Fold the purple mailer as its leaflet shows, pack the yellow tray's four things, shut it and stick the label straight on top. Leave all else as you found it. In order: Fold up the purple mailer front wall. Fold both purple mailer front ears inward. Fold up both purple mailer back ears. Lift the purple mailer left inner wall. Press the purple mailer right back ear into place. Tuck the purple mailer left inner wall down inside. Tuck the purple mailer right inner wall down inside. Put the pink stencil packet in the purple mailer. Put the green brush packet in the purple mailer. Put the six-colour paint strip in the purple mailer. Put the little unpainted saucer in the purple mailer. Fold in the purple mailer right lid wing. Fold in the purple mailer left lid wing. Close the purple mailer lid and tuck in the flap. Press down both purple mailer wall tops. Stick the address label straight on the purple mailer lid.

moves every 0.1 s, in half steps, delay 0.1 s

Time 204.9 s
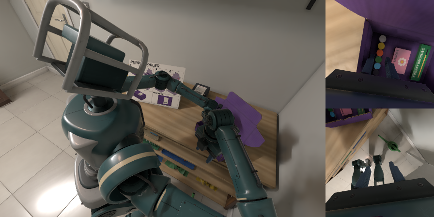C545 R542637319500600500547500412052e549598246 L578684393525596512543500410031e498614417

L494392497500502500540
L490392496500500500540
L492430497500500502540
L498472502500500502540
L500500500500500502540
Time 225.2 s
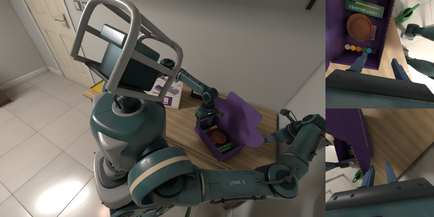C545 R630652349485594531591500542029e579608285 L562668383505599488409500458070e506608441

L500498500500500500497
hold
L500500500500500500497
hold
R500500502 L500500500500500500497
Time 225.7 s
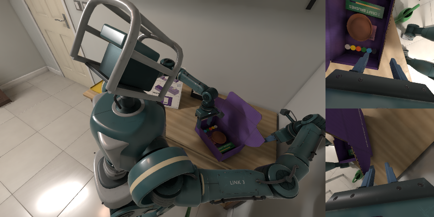C545 R630652349485594531591500542029e579607285 L562668383505599488409500458061e506608441

hold
R500498502 L500500500500500500497
hold
L500500500500500500497
hold
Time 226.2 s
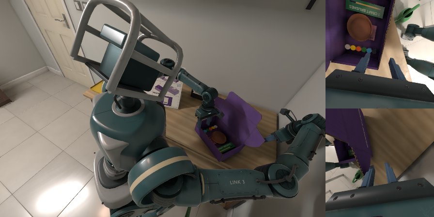C545 R630652349485594531591500542029e579607286 L562668383505599489409500458055e506608441

L500500500500500500497
hold
L500500500500500500497
hold
L500500500500500500497
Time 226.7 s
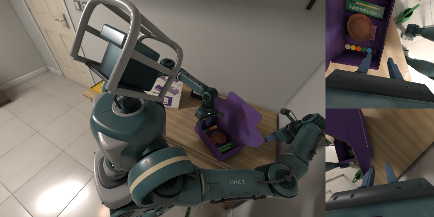C545 R630651349485594531591500542029e579607286 L562668383505599488409500458046e506608441

hold
L500500500500500500497
hold
L500500500500500500497
hold
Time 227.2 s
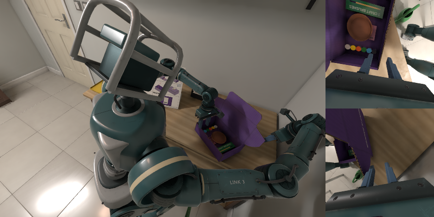C545 R630652349485594531591500542029e579607286 L562668383505599488409500458040e506608441

R500502500 L500502500500500500496
R500512500 L504520501
R500524500500498500500 L506540501500498500495
R500530498 L506550501
R498530498 L504550501500498500493
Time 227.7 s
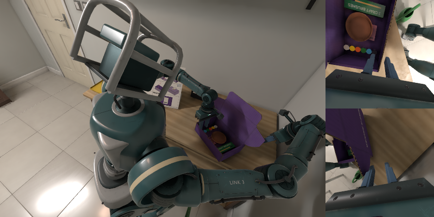C545 R630654349485594531590500543029e579609286 L562672383505599489410500457028e506610441

R494528497 L500550500e505518493
R492526497 L500550500
R494518497 L500532498
L500512500
hold
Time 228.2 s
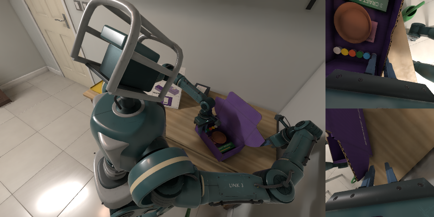C545 R629661348485594531590500543029e579613284 L563684383505599489410500457021e507615439

L500500502500500500480
L500500500
hold
hold
R498500500500500500504
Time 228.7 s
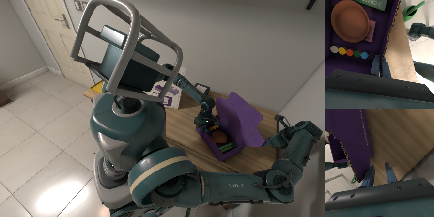C545 R629661348485594531590500543029e579613284 L563684383505599489410500457004e507615439

R485500493
R471500489500500500507
R465500490e497502455
R462500496500500500507
R461500504
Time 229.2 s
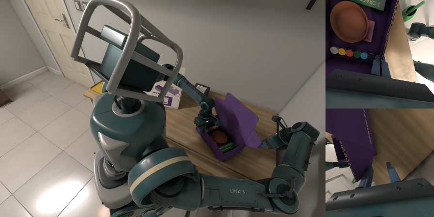C545 R625661347485594531590500543039e579613277 L563684383505599489410500457003e507615439

R461500514500498502506
R462498522507498505500
R463500526519500509507
R467502529526500512500 L502500498502500500500
R470502534530500515489
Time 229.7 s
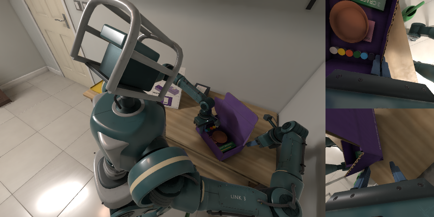C545 R615661350483592536590500543058e578616271 L563684383505599488409500458003e507615440

R474502538532500517500
R477504539532500517481
R484502536530500515500
R491502529524500512485
R496504528522500512500
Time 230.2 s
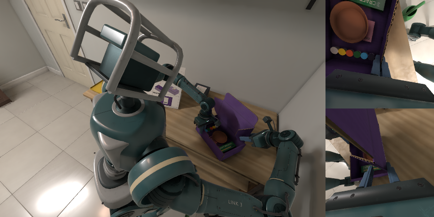C545 R609661359472576559590500543036e576624269 L563684383505599489410500456003e507615439

R497504528522498512490 L502500498
R502504525515498508490e499510518
R505504521505498505491
R504504513
hold
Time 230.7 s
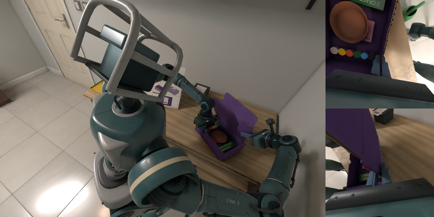C545 R610661365467564569590500543010e575627273 L563684383505599489410499456003e507615440

R500502502500500500497
R498502502500500500495
hold
hold
hold
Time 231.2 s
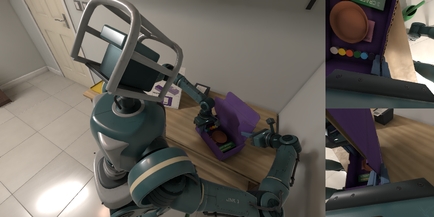C545 R610661365467564569590499544007e576627274 L563684383505599489410499457003e507615440

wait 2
R492502487487500496525 L504500499500500498523
R491502468473500490540
R499498455466502486539
R508494453468500487535 L498494500
R516486454470500485500 L498464500
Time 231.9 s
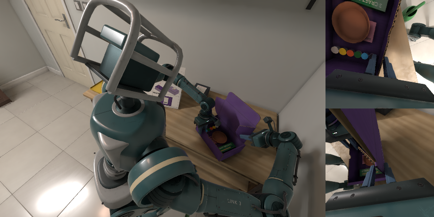C545 R609661360472575559590500544030e576624270 L563684383506599489410500457025e507615439

R521480455472500485513 L499430504500500500503
R521466455479500491500 L500410512
R517456456488500496490 L498410524498498500500
R497456457500500502500e496474463 L496418550492498497500
R470466463509500506490e489492445 L494430576491500494500
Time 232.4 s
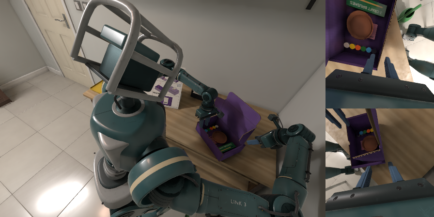C545 R614654348480588542590500544043e577615267 L563667386506599488410500456029e505608442

R449478467515500508500e480510434 L495444594489500494500
R436490471518500513500e473518429 L498454601491500494500
R429504478522500514500e469518428 L505464606491500494500
R425518488526500514500 L513468605490500496500
R427532498526498514500 L530478602490500496500
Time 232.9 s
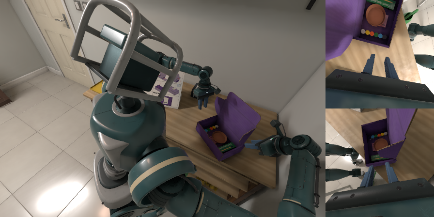C545 R601650340473580554590501543033e572616250 L562653409512597480410502456029e489603454

R434538510526498514500 L549488597490500496500e505498497
R438544520528500513500 L572498583492500497500
R445546526528500513500 L589502563494500497500
R457546526525500510500 L589504541496500499500
R468542525521500507500 L583504528496500499500
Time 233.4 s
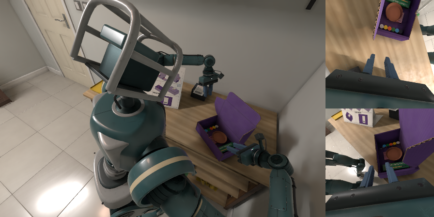C545 R583659343465561571590501544033e564625240 L576650432514595471410500456029e494604451

R474536522517500507500 L572504520
R486522514 L545502511
hold
L502500500
hold
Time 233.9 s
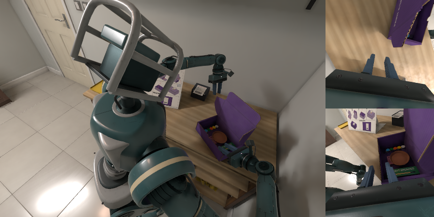C545 R578667347462550578590500544033e561632240 L590650437514594469410499457029e510604438

R500504502500502500500 L503504494
R493516507500506500500 L513512484500502498500
R486528514500508500495 L523522471500506498500
R485534516500508500500 L528528466500508500500
R490534515502506500492 L524530463500506500500
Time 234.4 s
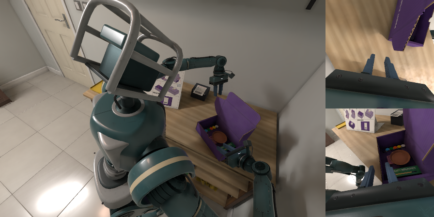C545 R577670349465550579591500541028e561633240 L593653434515594469409501458029e511605436

R492538511 L514530462
R496536510e502512512 L506524462
R497522506 L502514476500502500500
hold
hold
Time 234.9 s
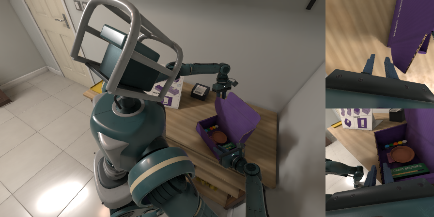C545 R575678352466550580592500539020e560636242 L596659426514594469408500461029e515608432

R500500500498500500480
L500500500
R500500500500500500500
hold
hold
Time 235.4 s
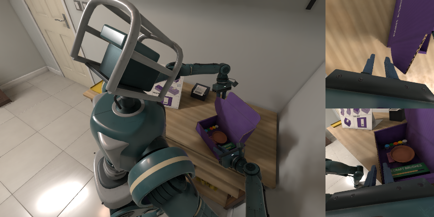C545 R575678352467550580592500539020e560636242 L596659425514594469408500461029e515608432

hold
hold
hold
L498500498500500500505
L485500492e482496523
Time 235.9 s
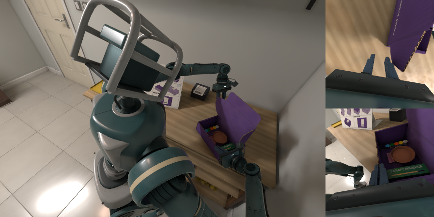C545 R575678352466550580592500539003e560636242 L596659425514594469408500461029e515608432

L472502485500500500506e469494540
L467500480e465498541
L472500473500500500506
L479500466
L486502459496500499507
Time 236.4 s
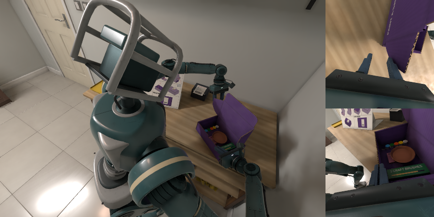C545 R575678352466550580592500539003e560636242 L590659422514594469408501461045e508608440

L491502454488500496500
L496502453479500493506
L504502452471500489500
L510502453467500489490
L512502453466500486500
